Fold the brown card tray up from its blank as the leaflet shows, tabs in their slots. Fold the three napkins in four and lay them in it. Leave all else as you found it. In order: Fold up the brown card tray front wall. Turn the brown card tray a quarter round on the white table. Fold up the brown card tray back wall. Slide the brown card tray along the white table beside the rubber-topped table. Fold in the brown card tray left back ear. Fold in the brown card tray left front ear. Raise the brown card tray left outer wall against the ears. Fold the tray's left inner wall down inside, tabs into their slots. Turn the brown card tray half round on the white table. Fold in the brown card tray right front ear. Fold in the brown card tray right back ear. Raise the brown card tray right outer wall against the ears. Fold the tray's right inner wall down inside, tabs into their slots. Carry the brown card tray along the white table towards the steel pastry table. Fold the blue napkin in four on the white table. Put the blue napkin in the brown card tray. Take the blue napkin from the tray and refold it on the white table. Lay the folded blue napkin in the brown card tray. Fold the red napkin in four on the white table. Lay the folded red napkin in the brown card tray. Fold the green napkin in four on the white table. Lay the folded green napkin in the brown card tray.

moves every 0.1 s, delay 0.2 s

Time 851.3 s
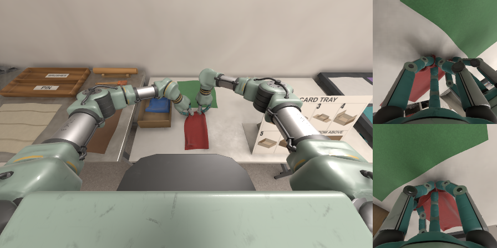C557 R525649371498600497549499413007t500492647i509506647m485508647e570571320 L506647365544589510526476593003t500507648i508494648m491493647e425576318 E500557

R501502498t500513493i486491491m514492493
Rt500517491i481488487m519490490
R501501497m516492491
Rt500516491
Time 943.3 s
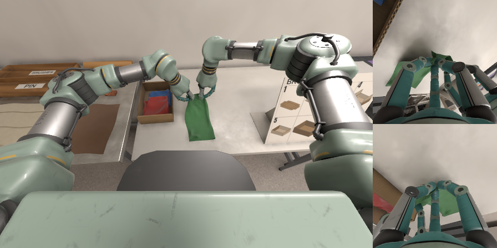C557 R523612368496600508551509414004t500494647i510508648m490506647e579539321 L504611363541589522514470594004t500507647i508492647m491494647e416561320 E500557

R496466499505499501500 L496468500503497501500
R496466499505499501500 L495468500503497501500
R495466500505499501500 L495468501503496500500
R493466502506499501500 L493468503502496501500
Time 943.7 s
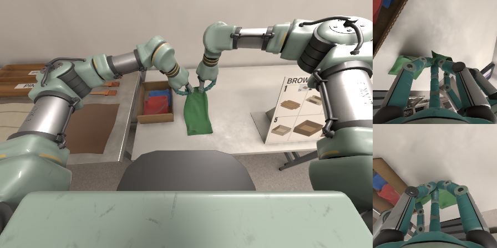C557 R521601368495599514552515416004t500494647i510508648m490506647e581531319 L502601363539588526511468594003t500507647i508492647m491494647e415554320 E500557

R491466507507499502500 L491467508503496501500
R488464511508499502500 L488466513503496501500
R486464516508499502500 L486466518504496501500
R484464518508499502500 L484466521504495501500
